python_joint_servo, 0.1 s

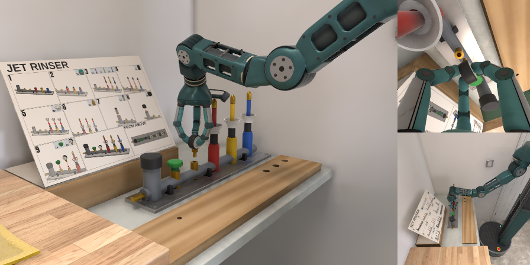R joints -23 43 61 -27 -87 -120, 590 189 107, -11 11 -99, -77 62 15, 17, tips 0 -14 151, 19 11 153, -12 7 150. Torso joints 730. Base. Camera -284 673 382, 84 -48 -25, -50 -87 0
arm.servo_j([-0.406, 0.755, 1.058, -0.466, -1.526, -2.099])
arm.gripper.move(0.017)
arm.move_thumb(0.000, -0.014, 0.151)
arm.move_index(0.019, 0.011, 0.153)
arm.move_middle(-0.012, 0.007, 0.150)
torso.move(0.730)
base.move(0.000, 0.000, 0.000)

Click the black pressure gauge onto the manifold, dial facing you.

arm.servo_j([-0.393, 0.787, 0.963, -0.467, -1.465, -2.073])
arm.gripper.move(0.002)
arm.move_thumb(0.000, -0.005, 0.146)
arm.move_index(0.001, 0.000, 0.143)
arm.move_middle(0.000, 0.000, 0.143)
